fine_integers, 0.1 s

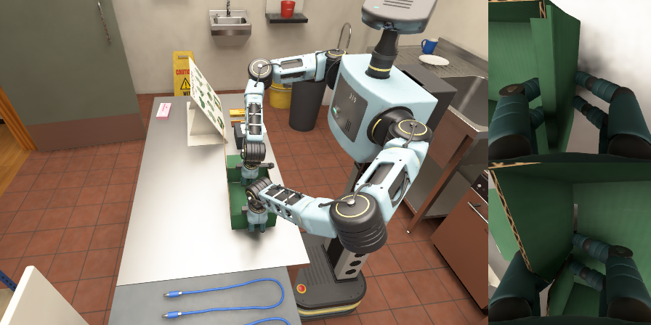R 411 -86 20, 5 -36 -93, 4 93 -36, 0, tips 19 -6 130, 19 10 129, -19 6 125, -19 -8 126. L 416 144 30, 0 -24 -97, 0 97 -24, 12, tips 19 12 127, 19 -16 129, -19 -17 129, -19 10 128. Base. Camera 548 726 834, -11 -74 -66, -99 13 2
41144,-8570,1964,534,30313,-5668,0,1890,-599,13013,1857,951,12872,-1857,599,12456,-1857,-836,12629,41642,14391,2966,71,31174,-3750,1178,1855,1156,12723,1857,-1642,12902,-1857,-1713,12898,-1857,996,12792,0,0,0

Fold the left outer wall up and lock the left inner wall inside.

41192,-8726,1682,529,30287,-5718,0,1885,-95,12802,1857,528,12765,-1857,-338,12014,-1857,515,11890,41623,14209,2885,198,31342,-2795,8,1855,602,12531,1857,-442,12402,-1857,-354,12341,-1857,-577,12021,-2,-5,1
